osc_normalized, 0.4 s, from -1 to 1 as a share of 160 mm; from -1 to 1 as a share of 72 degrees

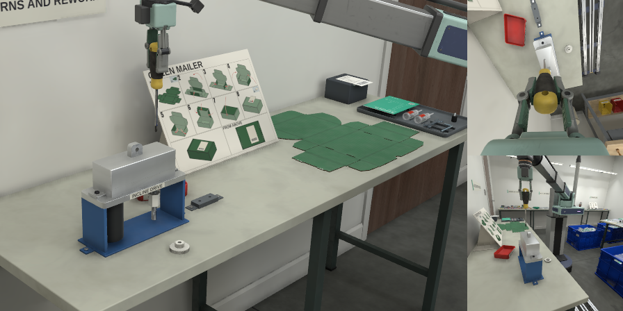R 659 -630 1168, 0 0 -100, 23 97 0, 31. Camera 1678 520 1581, -69 -62 -38, -68 73 5

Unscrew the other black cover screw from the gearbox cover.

[0.352, -0.004, 0.056, 0.001, 0.002, -0.612, 0.43]
